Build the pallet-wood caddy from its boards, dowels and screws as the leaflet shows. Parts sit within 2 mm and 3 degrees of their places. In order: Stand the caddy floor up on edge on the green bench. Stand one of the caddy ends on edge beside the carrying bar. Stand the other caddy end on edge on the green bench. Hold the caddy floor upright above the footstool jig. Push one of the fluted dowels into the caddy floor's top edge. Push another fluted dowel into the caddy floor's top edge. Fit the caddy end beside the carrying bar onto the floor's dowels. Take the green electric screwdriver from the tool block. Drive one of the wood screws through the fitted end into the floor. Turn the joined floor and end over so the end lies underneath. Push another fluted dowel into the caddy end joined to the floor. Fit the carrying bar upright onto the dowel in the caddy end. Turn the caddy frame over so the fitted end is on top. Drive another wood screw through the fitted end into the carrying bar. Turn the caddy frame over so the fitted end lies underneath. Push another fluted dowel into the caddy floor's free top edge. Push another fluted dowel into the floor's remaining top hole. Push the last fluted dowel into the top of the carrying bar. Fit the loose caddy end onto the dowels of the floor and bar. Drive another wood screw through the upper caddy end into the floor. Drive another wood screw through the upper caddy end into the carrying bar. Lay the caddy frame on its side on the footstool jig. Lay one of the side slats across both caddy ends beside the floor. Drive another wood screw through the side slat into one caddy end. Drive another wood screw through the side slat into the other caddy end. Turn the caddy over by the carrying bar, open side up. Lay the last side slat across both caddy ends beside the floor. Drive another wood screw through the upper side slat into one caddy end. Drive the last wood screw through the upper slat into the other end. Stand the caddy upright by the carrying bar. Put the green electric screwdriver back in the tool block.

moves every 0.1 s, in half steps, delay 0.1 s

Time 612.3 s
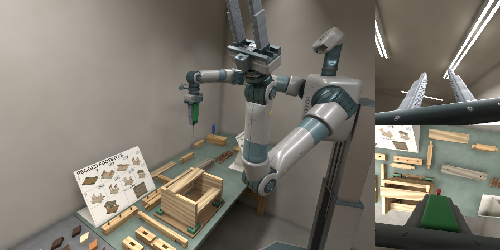C517 R509592558500600500562500579042e582526604 L518467376457420459452481586053e568603420

L412578572498532482500
L416584573498532482500
L420586572500532481500
L426592572502532480500
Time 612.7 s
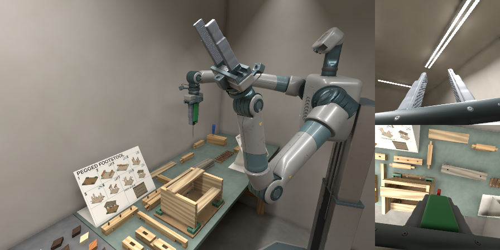C517 R509592558500600500562500579042e582526604 L502482388442425470468487594053e575611420

L430594570502532479500
L435600573503532478500
L441602571505532477500e545532482
L445606572507530477500
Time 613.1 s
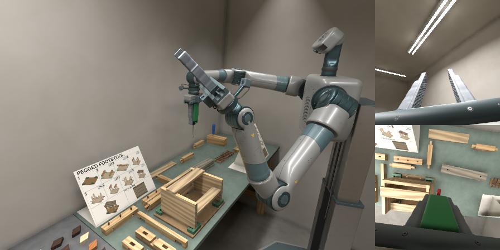C517 R509592558500600500562500579042e582526604 L489499400428433481485487598053e582617419

L451608570507530477500
L457612570509530476500
L463614568509528476500
L469618569510528474500
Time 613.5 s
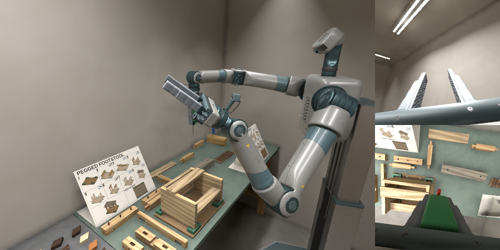C517 R509592558500600500562500579042e582526604 L480519412417445491501483599053e590623417

L473618567510526474500
L479620567512526473500
L486622567514526472500
L493624565516524472500
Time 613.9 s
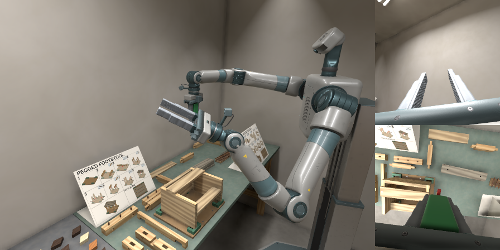C517 R509592558500600500562500579042e582526604 L475537422410457500512476596053e596626416

L499624563516524472500
L505624561516522472500
L509624562518522469500
L517624562518520469500
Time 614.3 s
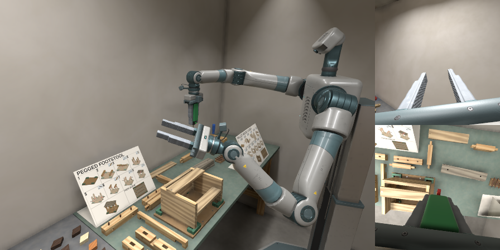C517 R509592558500600500562500579042e582526604 L474560433404472510520464591053e605631416

L523622560519520469500
L530624560519518469500
L535622556519518469500
L541620556521516466500
